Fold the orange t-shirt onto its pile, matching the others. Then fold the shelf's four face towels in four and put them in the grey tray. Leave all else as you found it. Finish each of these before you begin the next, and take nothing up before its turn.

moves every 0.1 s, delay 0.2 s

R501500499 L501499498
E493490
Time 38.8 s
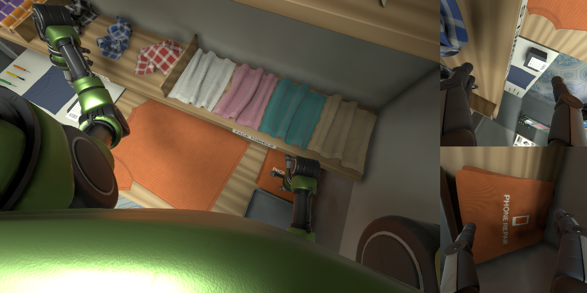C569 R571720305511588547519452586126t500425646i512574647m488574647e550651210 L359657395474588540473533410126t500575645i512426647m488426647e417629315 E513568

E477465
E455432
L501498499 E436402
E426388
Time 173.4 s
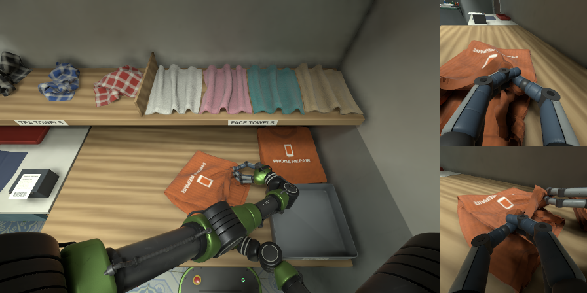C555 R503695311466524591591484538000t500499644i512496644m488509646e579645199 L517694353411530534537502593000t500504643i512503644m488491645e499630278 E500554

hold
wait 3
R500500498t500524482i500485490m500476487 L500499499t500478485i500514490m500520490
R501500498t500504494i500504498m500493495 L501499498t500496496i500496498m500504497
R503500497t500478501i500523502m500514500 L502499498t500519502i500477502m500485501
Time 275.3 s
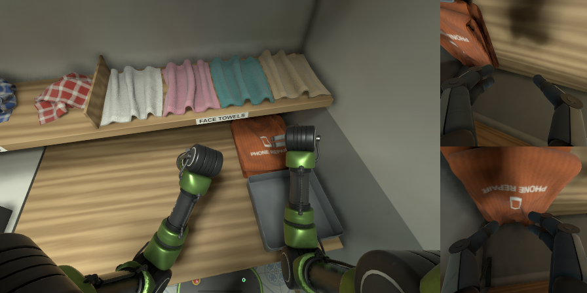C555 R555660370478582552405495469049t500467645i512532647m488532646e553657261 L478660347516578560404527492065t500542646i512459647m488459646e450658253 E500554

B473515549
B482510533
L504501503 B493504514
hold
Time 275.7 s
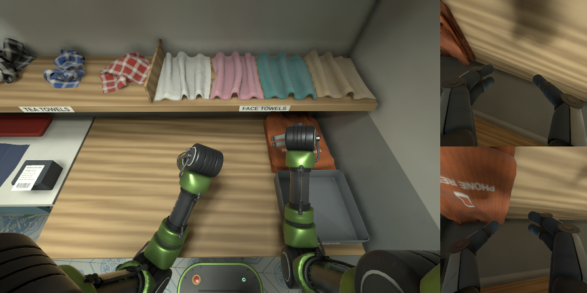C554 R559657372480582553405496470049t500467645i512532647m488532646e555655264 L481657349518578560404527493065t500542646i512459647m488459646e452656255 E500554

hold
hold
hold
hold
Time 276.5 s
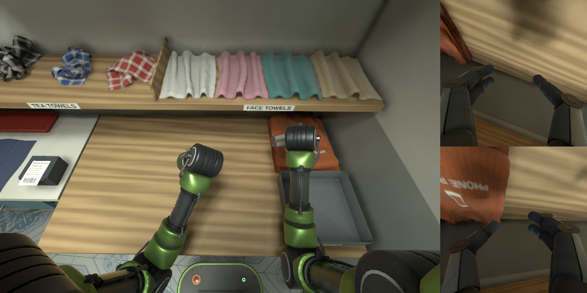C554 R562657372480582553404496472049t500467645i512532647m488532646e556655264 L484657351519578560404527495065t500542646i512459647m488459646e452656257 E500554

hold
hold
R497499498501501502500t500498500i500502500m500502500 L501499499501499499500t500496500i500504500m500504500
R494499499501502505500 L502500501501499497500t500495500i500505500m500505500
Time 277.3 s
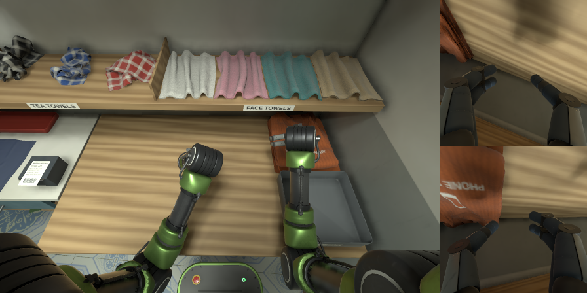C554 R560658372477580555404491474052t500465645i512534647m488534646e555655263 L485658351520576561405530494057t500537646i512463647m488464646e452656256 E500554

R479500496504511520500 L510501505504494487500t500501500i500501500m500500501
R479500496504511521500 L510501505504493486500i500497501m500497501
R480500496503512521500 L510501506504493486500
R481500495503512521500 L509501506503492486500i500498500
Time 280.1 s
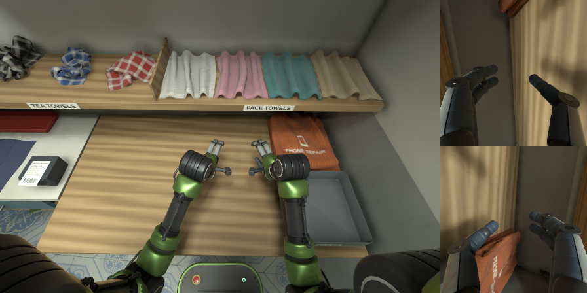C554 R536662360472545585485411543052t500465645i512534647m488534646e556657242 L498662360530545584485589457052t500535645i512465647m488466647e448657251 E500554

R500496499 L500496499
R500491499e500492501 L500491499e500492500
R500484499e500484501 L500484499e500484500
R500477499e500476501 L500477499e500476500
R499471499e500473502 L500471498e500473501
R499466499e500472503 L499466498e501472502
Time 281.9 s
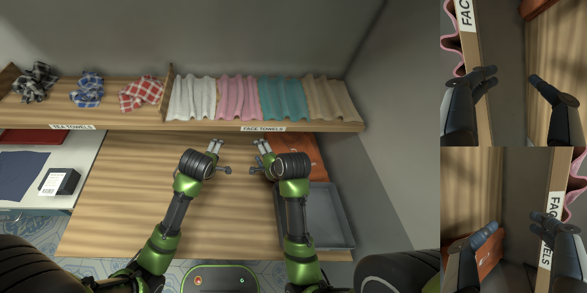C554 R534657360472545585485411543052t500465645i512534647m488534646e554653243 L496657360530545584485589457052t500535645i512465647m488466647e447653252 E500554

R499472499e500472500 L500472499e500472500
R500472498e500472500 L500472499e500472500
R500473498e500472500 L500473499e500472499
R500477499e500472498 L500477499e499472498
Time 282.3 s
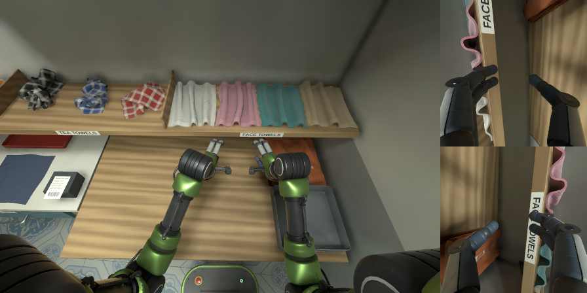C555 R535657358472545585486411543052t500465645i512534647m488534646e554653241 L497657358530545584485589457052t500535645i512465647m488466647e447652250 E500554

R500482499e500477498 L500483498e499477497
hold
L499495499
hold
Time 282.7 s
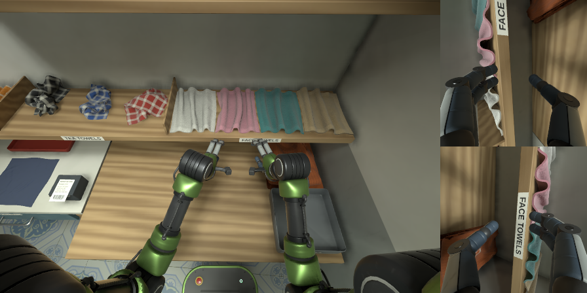C555 R534663358472545585485411543052t500465645i512534647m488534646e554659241 L496663358530545584485589457052t500535645i512465647m488466647e446659249 E500554

hold
L500498499
hold
hold
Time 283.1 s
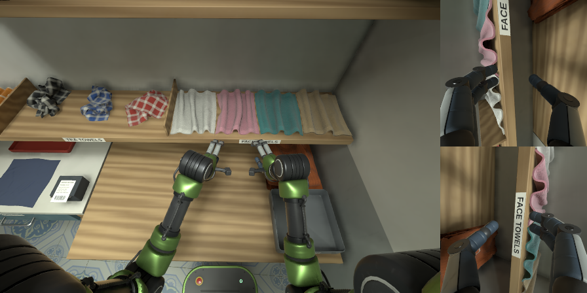C554 R537662359472545585485411543052t500465645i512534647m488534646e556658241 L499662359530545584485589457052t500535645i512465647m488466647e449657250 E500554

R500500500t500492500i500508500m500508500 L500500500t500509500i500492500m500491500
R501501502t500486500i500514500m500514500 L500501502t500514500i500487500m500486500
R501502505 L499502505
R502503508 L499503508
R502503511m500503500 L499503511
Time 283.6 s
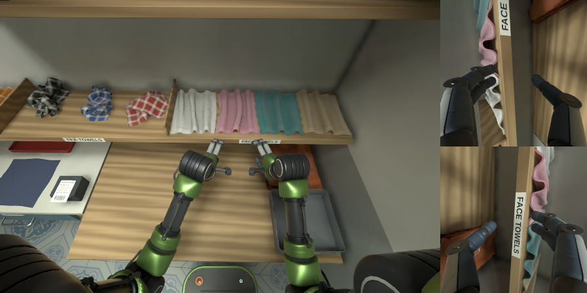C554 R537663359472545585485411543070t500456646i512543647m488543647e556658241 L499663359530545584485589457070t500544646i512457647m488457647e449657250 E500554

R502503514 L500503513500499501500
R501502516 L500501515
R500501517 L500501516
R500500517 L500500517501500500500
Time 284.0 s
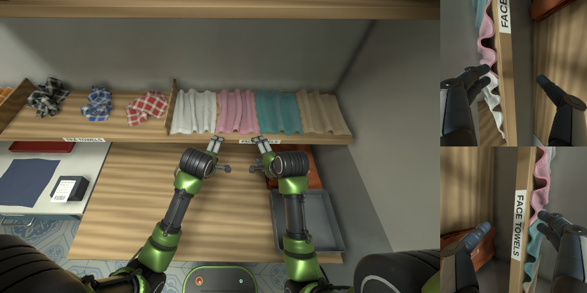C554 R538664363472545585485411543079t500451645i512547647m488547647e556658245 L499664363529546584485589457079t500549645i512453647m488453647e450657253 E500554

R499499517 L500500518
R499500517 L500500517
R499499517 L500499517
R499500517 L501499517
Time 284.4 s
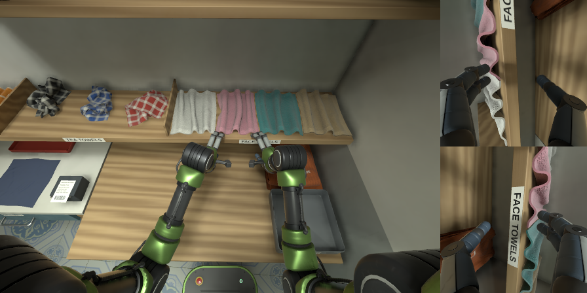C554 R538664368472545585485411543079t500451645i512548647m488548647e556658249 L499664368529545584485589457079t500549645i512453647m488453647e452657256 E500554

R499499517 L501500517
R499501516 L501500517
R499501515 L500502515
R499504514 L500503515
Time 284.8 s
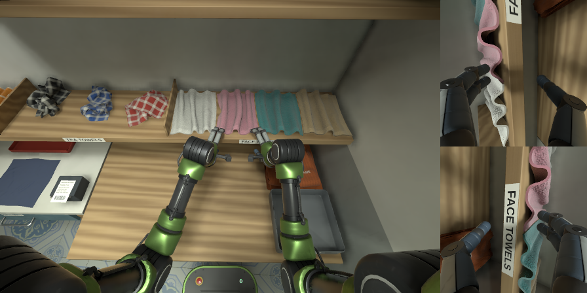C554 R537664374472545585485411543079t500451645i512548647m488548647e555657256 L499664375529545584485589458079t500549645i512453647m488453647e454656262 E500554

R499506514 L500506513
R499507512 L500507512
R499508510 L500508510
R499507508 L500507508
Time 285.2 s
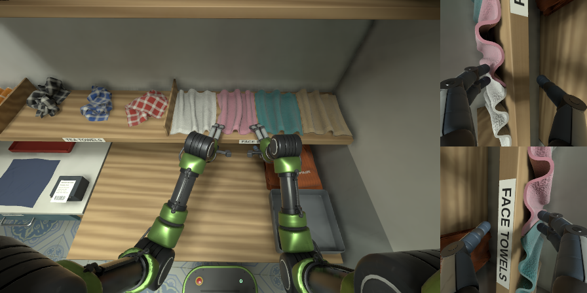C554 R537666379472545585485411543079t500451645i512548647m488548647e555656259 L499665379529545584485589458079t500549645i512453647m488453647e455655265 E500554

R500505505 L500506505
R500503503
hold
hold
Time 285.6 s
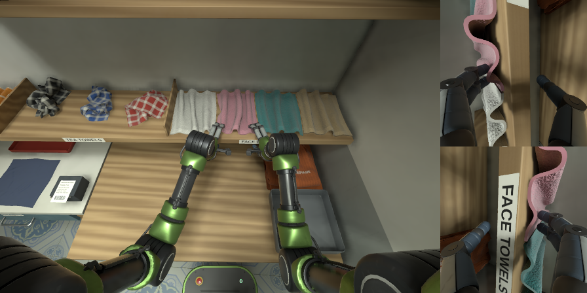C554 R537668382472545585485411543079t500451645i512548647m488548647e555656261 L499668382529545584485589458079t500549645i512453647m488453647e455654266 E500554

hold
hold
hold
hold
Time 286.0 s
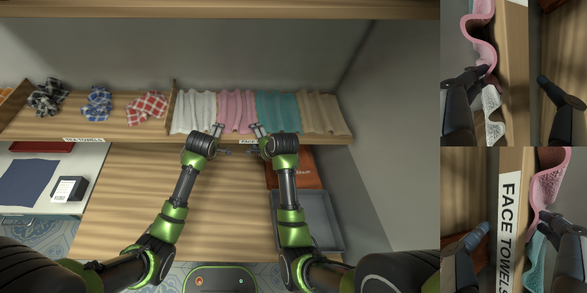C554 R537669383472545585485411543079t500451645i512548647m488548647e555656261 L499668383529545584485589458079t500549645i512453647m488453647e455654267 E500554

hold
L500500499
R499500499 L500501499
R499501499 L500502499
R499502499 L500502499
R500502498 L499502499
R500502498 L499502499
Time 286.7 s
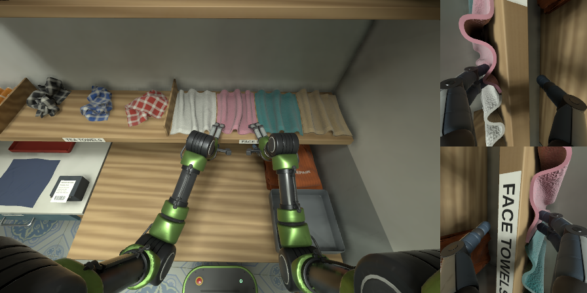C554 R537669383472545585485411543079t500451645i512548647m488548647e555656261 L499669383529545584485589458079t500549645i512452647m488453647e455654267 E500554

L499502499
R500501499 L500502499
R500501499 L500502499
R500502499 Li500501500
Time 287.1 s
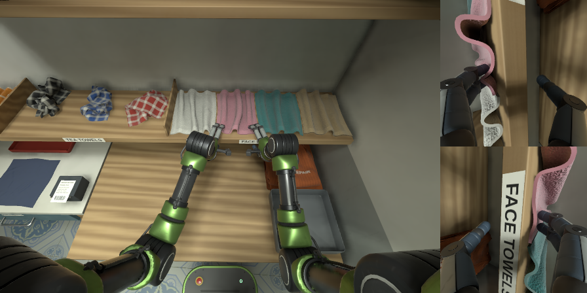C554 R537670382472545585485411543080t500451645i512548647m488548647e555656261 L499670383529545584485589458079t500549645i512452647m488453647e455654266 E500554

L500501498
R499501499 Li500502500
Ri500499500
hold
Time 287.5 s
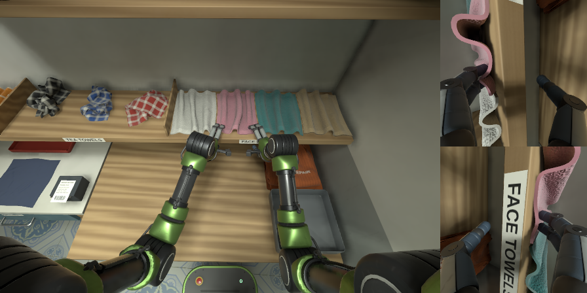C554 R537670383472545585485411543080t500451645i512549647m488548647e555656260 L499670383529545585485589458080t500549645i512451647m488452647e455654266 E500554

Rm500498500 Li500503500
Ri500498500 Lm500501499
hold
Li500504500
hold
R500500499i500497500m500497500 Lm500502500
R500500497 L499500497
R500500495 L499501495i500504500
R500500493499500500500 L499501493m500502501
R500500491 L500500491i500505500
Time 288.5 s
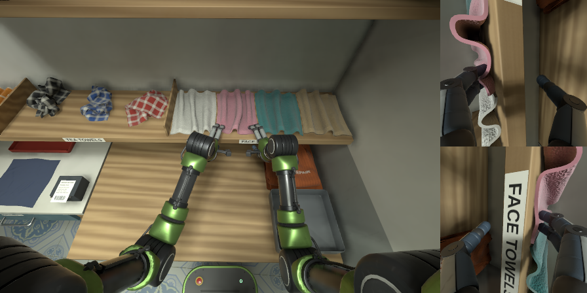C554 R537671382472545585486411543080t500451645i512548647m488549646e555656260 L499670382529545584485589458080t500549645i512451646m488452646e455655266 E500554

R499500488m500496500 L500500488
R499501487 L500500487
R499501486i500496500 L500500486
R500501485 L500501485m500503500
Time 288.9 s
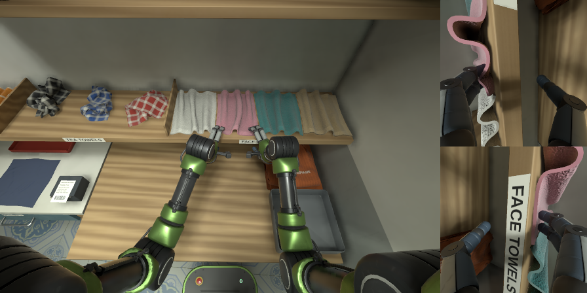C554 R537671379472545585486411543080t500451645i512548647m488548646e555657258 L499670380529545585485589458080t500549645i512451646m488452647e454655263 E500554

R500500485 L500501485i500506501
R500501485 L500501485
R500501485m500495500 L500500486
R500501486 L499501486i500507500m500504500
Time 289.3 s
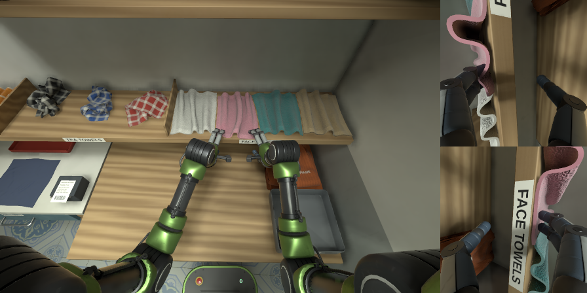C554 R537671375472545585486411543080t500451645i512548646m488548646e555657254 L499671376529545585485589458080t500549645i512451647m488452647e453656260 E500554

R500501487 L499501487
R500501489i500495500 L499501489
R500501491 L500501491i500507500
R500501493m500495501 L500501493
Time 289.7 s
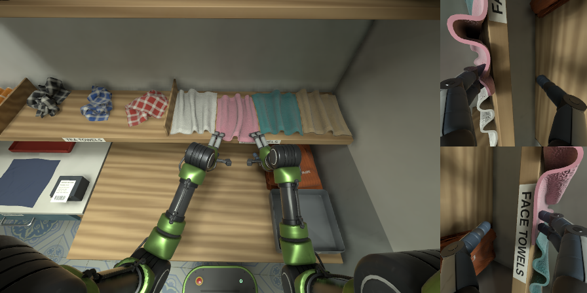C554 R537671372472545585486411543080t500451645i512548646m488548646e556657251 L499671372529545585485590458080t500549645i512452647m488452647e452657257 E500554

Li500507500
Lm500504500
Rm500494500 Li500508500
hold
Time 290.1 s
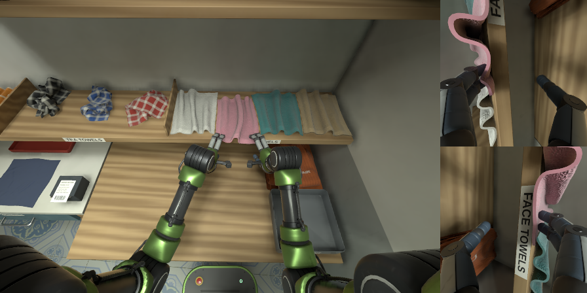C554 R537671371472545585486411543080t500451645i512548646m488548647e556658249 L499671371529545585485590458080t500549645i512452647m488452647e452657256 E500554

hold
R499499498t500505500i500493500m500499500 L500498498t500495500i500502500m500506500
R499497497i500494500m500501500 L501496497i500500499m500505500
R499495496t500505500 L501495496t500495500i500499500
R499495495t500505500 L501494496t500495500m500505500
R499494495t500505500i500495500 L501494495t500495500m500505500
R499494495t500505500i500495500 L500494495t500495500m500505500
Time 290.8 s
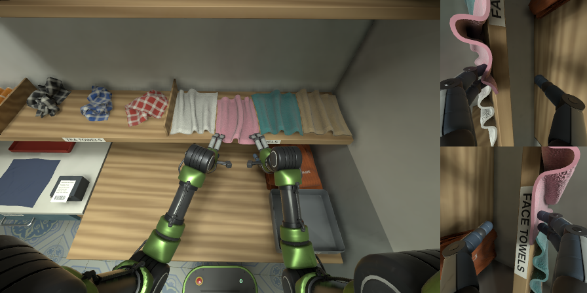C554 R537670370472546584486411543074t500456645i512546646m488549647e556658249 L500670370529545584485589458074t500544645i512451646m488454647e452657256 E500554

R499494495t500505500i500495500 L500495495t500495500m500505500
R499495495t500505500i500495500 L500495495t500495500m500505500
R499495497t500505500i500495500 L501495497t500495500m500505500
R499495499t500505500i500495500 L501495499t500495500m500505500
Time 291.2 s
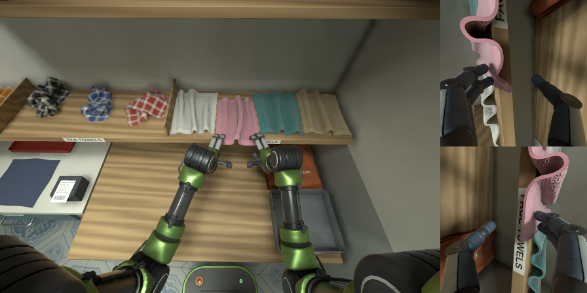C554 R537668368472546584486411543066t500462646i512540646m488549647e556658248 L500668369529545584485589458066t500538645i512451647m488460647e451657256 E500554

R499495500t500505500i500495500 L500495500t500495500m500505500
R499495501t500505500i500495500 L500495501t500495500m500505500
R499495501t500505500i500495500 L500495501t500495500m500505500
R499495501t500505500i500495500 L500495501t500495500m500505500
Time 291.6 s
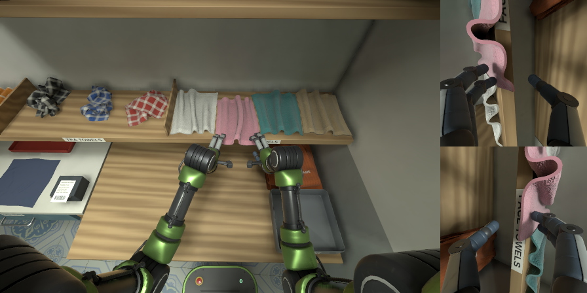C554 R536667368472546584486411543058t500467646i512536646m488549647e556658249 L500667369529545584485589458058t500533645i512451647m488464647e452657256 E500554

R499496500t500505500i500495500 L500496500t500495500m500505500
R499496500t500505500i500495500 L500496500t500495500m500505500
R499496500t500505500i500495500 L501496500t500495500m500505500
R499495501t500505500i500495500 L501495501t500495500m500505500
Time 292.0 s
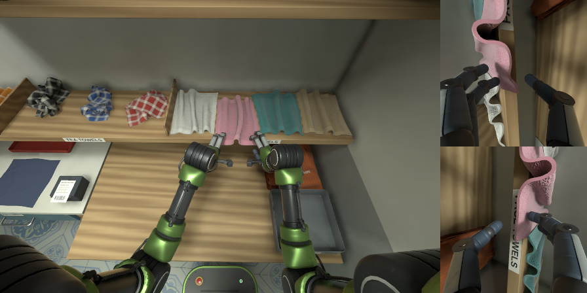C554 R536666369472546584486411543049t500474646i512529647m488549647e556657250 L500666369529545584485589458049t500526645i512451647m488471647e452657257 E500554

R499495501t500505500i500495500 L501495501t500495500m500505500
R499495501t500505500i500495500 L500495501t500495500m500505500
R499495501t500505500i500495500 L500496501t500495500m500505500
R499495501t500505500i500495500 L500496501t500495500m500505500
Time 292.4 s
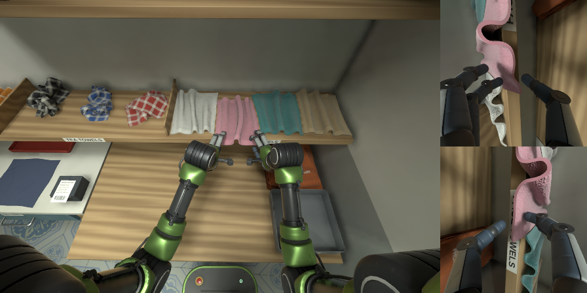C554 R536664370472546584486411543040t500479646i512524646m488549647e555657251 L501664370529545584485589458040t500520645i512451647m488476647e453656258 E500554

R499495501t500505500i500495500 L500496501t500495500m500505500
R499496501t500505500i500495500 L500495500t500495500m500505500
R499496500t500505500i500495500 L500495500t500495500m500505500
R499496500t500505500i500495500 L501495501t500495500m500505500
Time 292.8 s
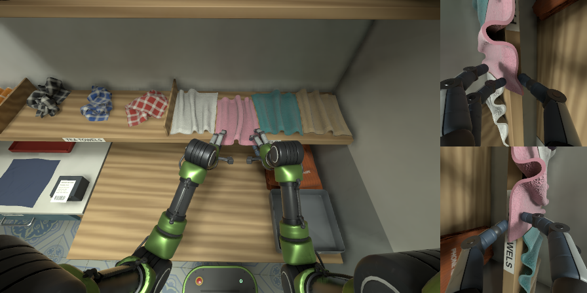C554 R536663370472546584486411543031t500485646i512518647m488549647e555657252 L501663370529545584485589458031t500514645i512451647m488482647e453656259 E500554

Rt500505500i500495500 Lt500495500m500505500
Rt500505500i500495500 Lt500495500m500505500
Rt500505500i500495500 Lt500495500m500506500
Rt500505500i500495500 Lt500495500m500506500
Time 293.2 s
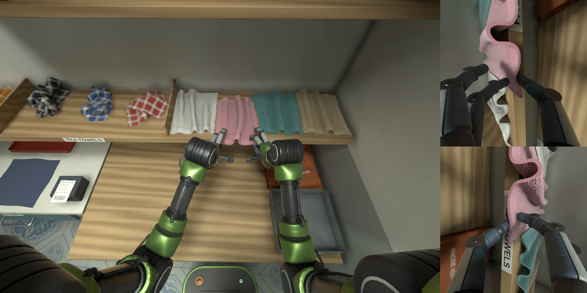C554 R536662371472546584486411543023t500491646i512512647m488549647e555657253 L501662371529545584485589458023t500509645i512451647m488487647e453656260 E500554

R499499499t500505500i500495500 Lt500495500m500506500
Ri500494500 Lm500508499
Rt500504499i500492499 Lt500492496i500506500m500508496
Ri500496498 Lt500479488i500518499m500519491
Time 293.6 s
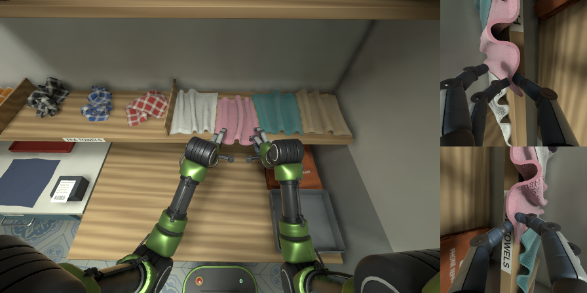C554 R535662371472546584486411543018t500495647i512510648m488549647e555657253 L501662371529545584485589458018t500505646i512451647m488489648e453656260 E500554

Rt500517491i500486493m500488499 Lt500469478i500529496m500529484
Rt500528482i500477487m500477498 Lt500468476i500528495m500532482
R500499499t500535474i500469482m500470495 L499499499i500520496m500534482
Ri500467482m500477496 Lt500474481m500535482
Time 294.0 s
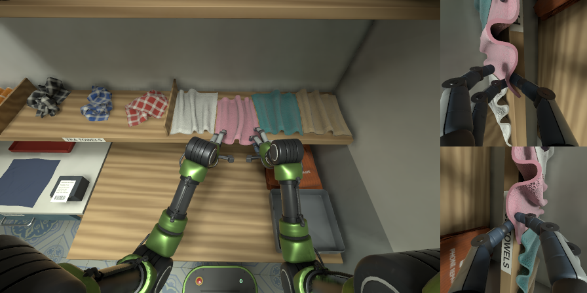C554 R535662371472546584486411543013t500497646i512510648m488543647e555657253 L501662371529545584485589458000t500497643i512471645m488490648e454656260 E500554

Rt500527479i500466482m500486497 Lt500475481m500536482
Ri500464481 Lm500536481
Li500506498m500537480
R500499498m500494498 L500499498
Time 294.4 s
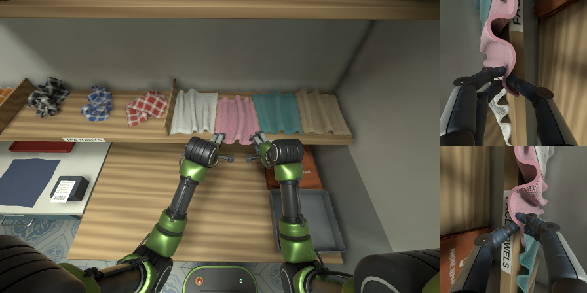C554 R536662371472546584486411543000t500504642i512510648m488520644e555657253 L501662371529545584485589458000t500496642i512480643m488490648e453656260 E500554

R500498495501500501500i500464481 L499498495
R501497491502500501500 L499497491501500499500
R501495487 L498496487502499499500
R502494483503501501500i500464481 L498494483503499499500m500537480
R502494479504501501500 L497494479503499499500
R502495476504501501500 L497495477504499499500
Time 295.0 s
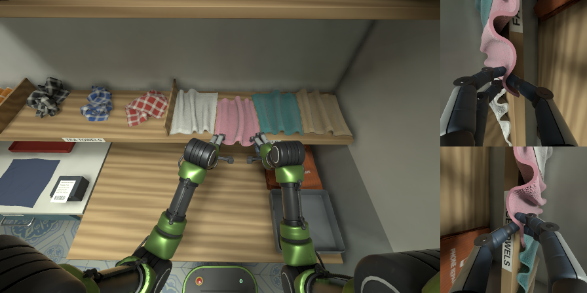C554 R536661368472544585486410542000t500504642i512510648m488520643e556657249 L500661368529544585486590458000t500496642i512480643m488490648e452657257 E500554

R503496475505501501500 L496496476504499498500
R503496475505501501500 L496497475504499498500
R503498476505502502500m500494498 L495498476504499498500
R503499476 L496499476504499499500
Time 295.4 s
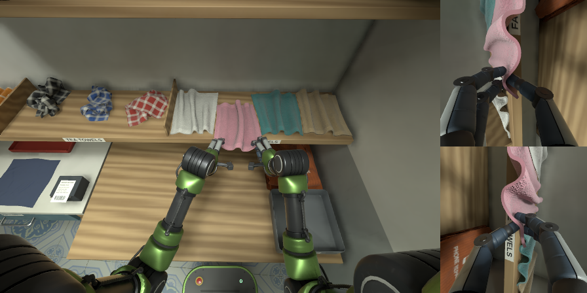C554 R537660361472540587488408538000t500504642i512510648m488520643e556658240 L500660362529540587487592462000t500496642i512480643m488490649e449657249 E500554

R503501476503502501500 L496501476503498499500
R503503476503502501500 L496503476503497499500
R503506476503503500500 L495506476
R503508476502503500500 L495508476502497500500
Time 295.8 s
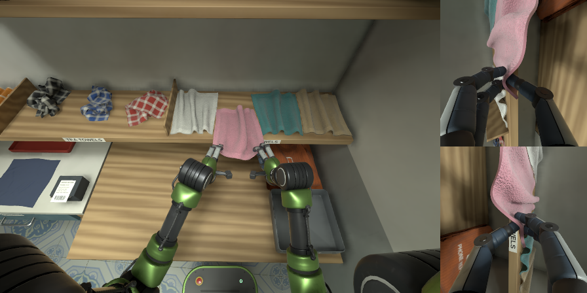C554 R538659354473536589490407535000t500504642i512510648m488520643e557657230 L498659354528537589489593465000t500496642i512480643m488490649e445658242 E500554

R503510476502503500500 L495510477502497500500
R503512477502503501500 L496512477502497500500
R503514478502503501500 L495514478502497499500
R503515479502503501500 L495515478502497499500
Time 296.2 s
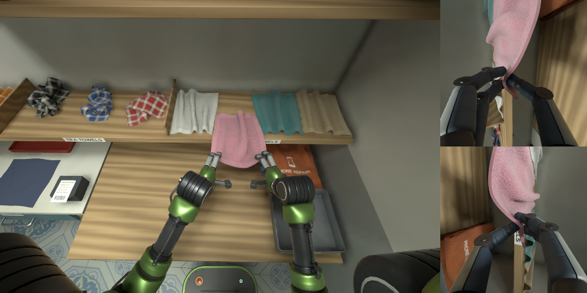C554 R539662347476534591491406533000t500504642i512510648m488520643e558654220 L497662347525535590491594467000t500496642i512480643m488490649e440657235 E500554

R502515480502503500500 L495515480502497499500
R501515481501503500500 L495515481
R500515482499502500500 L495515483500498500500
R499515484498502500500 L495516484498498501500
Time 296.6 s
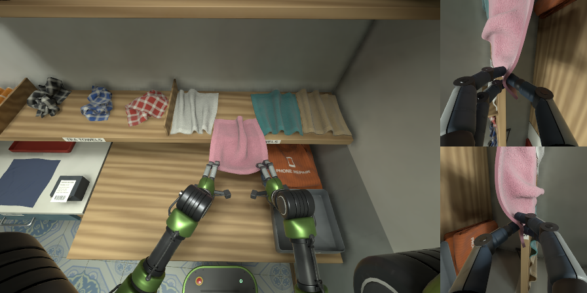C554 R540667341479532592493405531000t500504642i512510648m488520643e560651210 L495667341522533592493595468000t500496642i512480643m488490649e434656228 E500554

R499516485497501500500 L495516485497498501500
R498518486497501499500 L495518485496498501500
R497519486496501499500 L495519486
R496520487496501499500 L495520486497499501500
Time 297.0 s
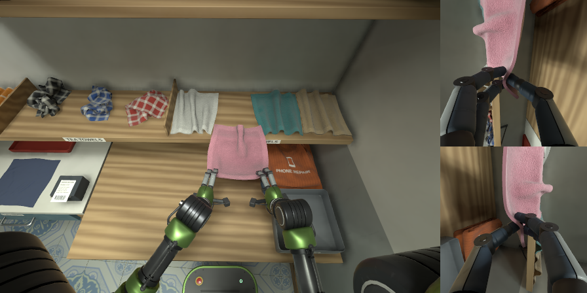C554 R540672336481534592494406533000t500504642i512510648m488520643e562649206 L494672336520534592493594466000t500496642i512480643m488490649e430655225 E500554

R496521487496502499500 L494520487497499501500
R495520489 L494519489497499501500
R495518490497501500500 L495518491497499501500
R496516492 L496516492497499500500
